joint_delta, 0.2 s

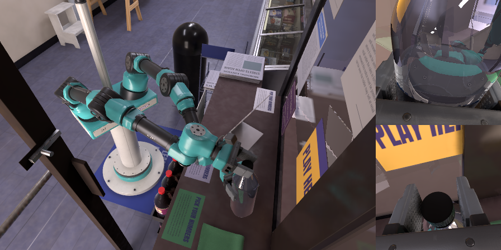R joints -12 64 41 -125 -9 -78, 984 -1 1202, 89 40 -20, 41 -91 1, 44. L joints -15 73 44 -18 -25 -6, 1001 -3 1060, 92 -37 9, -37 -93 -7, 79. Camera 1132 -396 1801, -49 46 -74, 67 74 1

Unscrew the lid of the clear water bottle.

R467490552585677465500 L500500500501497500491
